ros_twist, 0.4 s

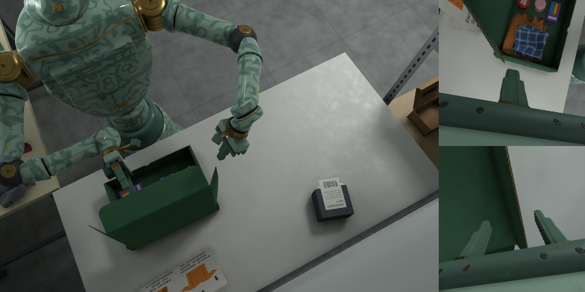R 537 -75 1145, 99 5 14, -14 0 99, 73. L 557 225 1111, 10 -47 -87, -100 -3 -9, 0. Base. Camera 938 78 2210, -35 13 -93, 46 89 -5

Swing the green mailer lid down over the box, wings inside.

right_twist: {linear: {x: -0.102, y: -0.013, z: 0.008}, angular: {x: 0.16, y: 0.38, z: 0.01}}
right_gripper: {position: 0.076}
left_twist: {linear: {x: -0.015, y: -0.008, z: 0.002}, angular: {x: 0.06, y: 0.08, z: 0.23}}
left_gripper: {position: 0.030}
cmd_vel: {linear: {x: 0.000, y: 0.000}, angular: {z: 0.000}}
